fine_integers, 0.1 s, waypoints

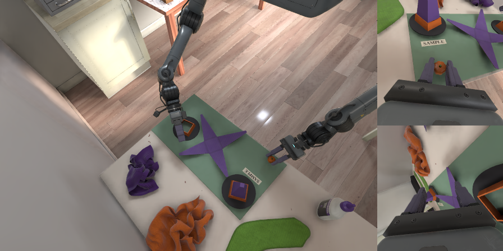R 505 -72 104, 43 70 -57, -31 -48 -82, 70. L 295 274 48, 75 -33 -57, -40 -92 0, 30. Base. Camera 677 277 892, -26 -41 -87, -71 70 -11
50493,-7206,10422,-21096,6099,-3126,7000,29485,27375,4774,25736,-5350,13424,3018,0,0,0

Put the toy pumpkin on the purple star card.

50461,-7200,10515,-21099,6100,-3130,7000,35239,16111,6774,22889,-10006,11986,2635,51,-52,-2
